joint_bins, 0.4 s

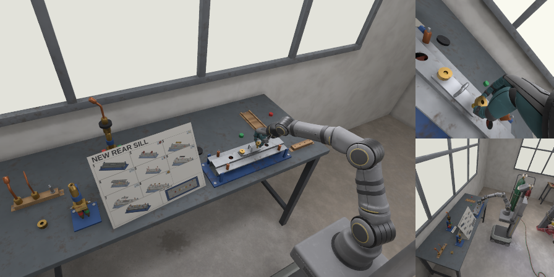R joints 11 30 21 85 -26 31 22, 620 46 109, 1 0 -100, 100 -2 1, 10, tips 13 24 104, 13 55 105, 6 38 53. Torso joints 456. Base. Camera -41 746 960, 63 -39 -67, -48 -88 7

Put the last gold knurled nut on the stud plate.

127 129 127 129 127 126 129 0 128 128 128 128 128 128 128 128 128 128 128 128 128
